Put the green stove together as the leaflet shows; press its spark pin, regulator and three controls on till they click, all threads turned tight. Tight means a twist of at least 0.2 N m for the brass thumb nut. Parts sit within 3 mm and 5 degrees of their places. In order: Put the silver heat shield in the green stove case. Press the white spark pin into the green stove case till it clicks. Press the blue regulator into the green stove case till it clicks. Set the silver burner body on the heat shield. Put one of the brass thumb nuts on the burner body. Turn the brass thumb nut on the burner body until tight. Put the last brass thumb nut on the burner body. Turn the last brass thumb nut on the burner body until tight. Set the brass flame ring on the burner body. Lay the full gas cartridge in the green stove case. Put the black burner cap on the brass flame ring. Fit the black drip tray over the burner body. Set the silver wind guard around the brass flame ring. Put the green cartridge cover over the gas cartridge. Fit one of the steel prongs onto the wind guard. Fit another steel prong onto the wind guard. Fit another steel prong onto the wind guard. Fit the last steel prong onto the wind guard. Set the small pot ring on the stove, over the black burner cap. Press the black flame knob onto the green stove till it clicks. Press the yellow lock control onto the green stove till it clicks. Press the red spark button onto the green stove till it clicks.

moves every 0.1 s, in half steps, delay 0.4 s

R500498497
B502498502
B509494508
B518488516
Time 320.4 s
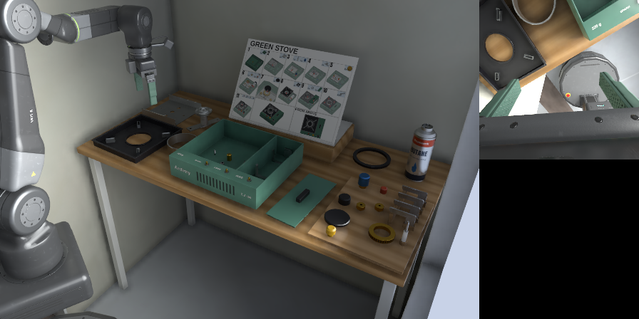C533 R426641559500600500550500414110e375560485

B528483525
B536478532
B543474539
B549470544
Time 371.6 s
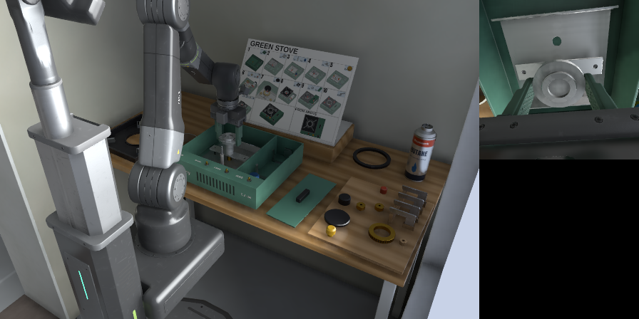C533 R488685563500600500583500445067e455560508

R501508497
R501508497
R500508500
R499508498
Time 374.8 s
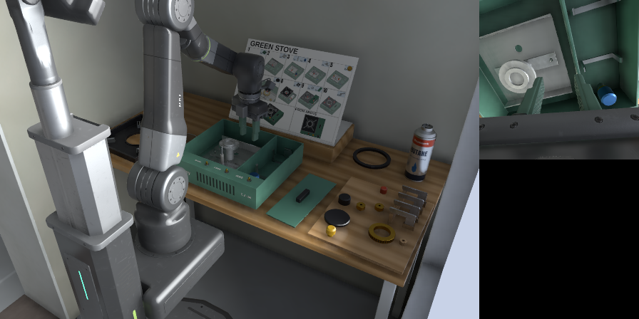C533 R510674548500600501567501426042e460558497

R603520428499534498500
R605520427499534498500
R605520427499536498500
R603520428499536498500
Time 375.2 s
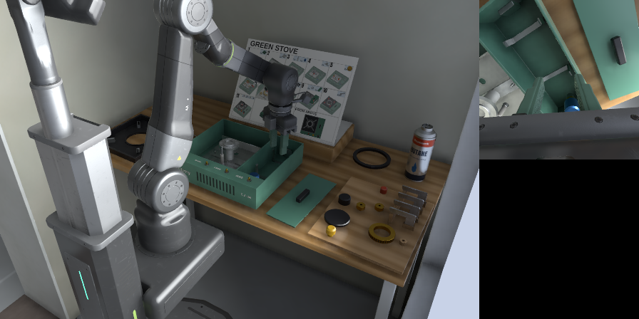C533 R532677533500600500546500411042e472560498

R603520428499534498500
R603520428500534500500
R600520430500534500500
R593518434499530498500
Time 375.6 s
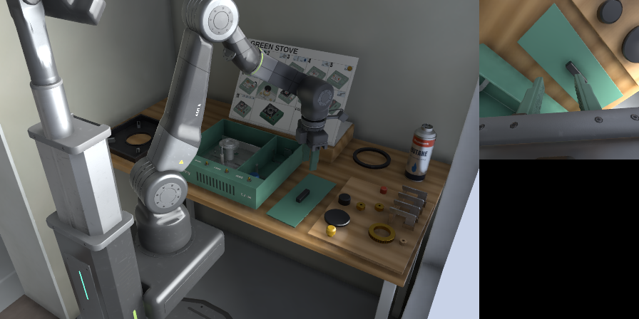C533 R555681518500600500522500402042e487565497

R570512449499524498500
R544508468499516498500
R519502486
hold
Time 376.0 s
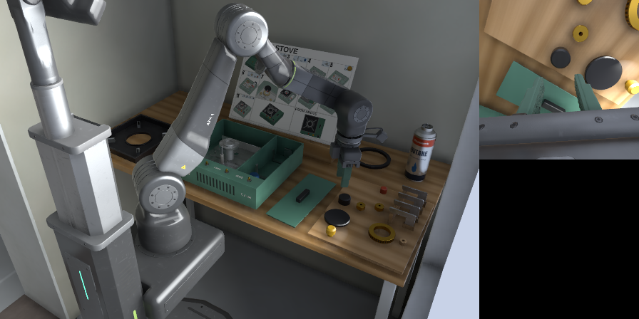C533 R577686503499600501497500400042e504574494

R499498498
hold
R497502499
R496518500
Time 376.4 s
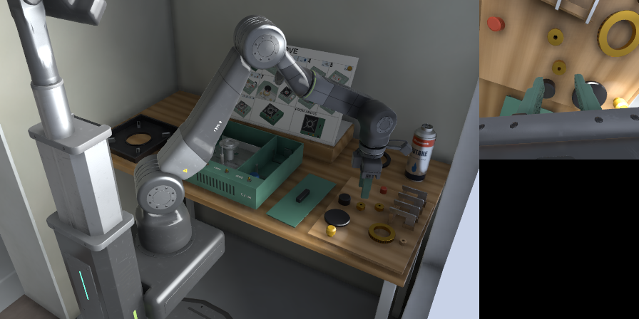C533 R585687497500600500488500401042e508577492

R497534502
R498548501
R497552499
R497548499
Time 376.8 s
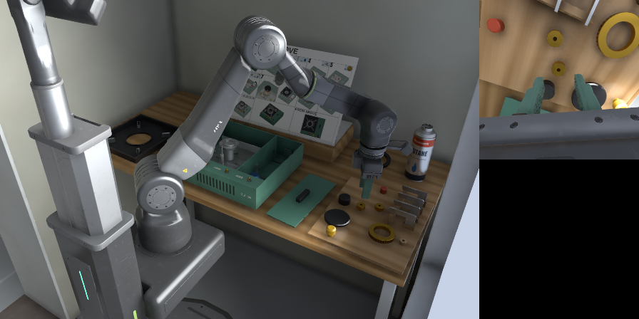C533 R585689497500600500488500401042e509577493

R497536499
R497520499
hold
hold
